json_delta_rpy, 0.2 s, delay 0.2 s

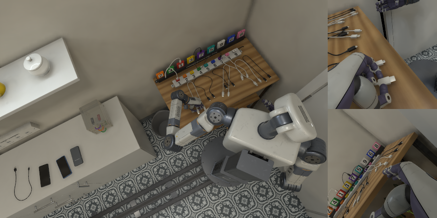R 346 -31 842, -3 100 2, 100 3 1, 96, tips 15 -12 123, 21 106 124, 4 106 125, -13 107 122, -28 104 102. L 168 361 815, -31 -31 -90, -71 70 0, 4, tips 19 -32 105, 19 -60 107, 6 -43 71, -10 -40 64, -21 -39 57. Base. Camera -270 212 2256, 23 25 -94, 42 -90 -13

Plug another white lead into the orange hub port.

{"left": {"position": {"x": 6.1, "y": 6.1, "z": 27.9}, "rotation": {"roll": 2.8, "pitch": -2.2, "yaw": 0.1}, "grip": 0.00, "thumb": {"thumb_x": -0.1, "thumb_y": 1.5, "thumb_z": 0.4}, "middle": {"middle_x": 0.0, "middle_y": 0.0, "middle_z": -1.6}, "ring": {"ring_x": 0.1, "ring_y": 0.0, "ring_z": -1.7}, "little": {"little_x": -0.4, "little_y": 0.0, "little_z": -1.5}}}
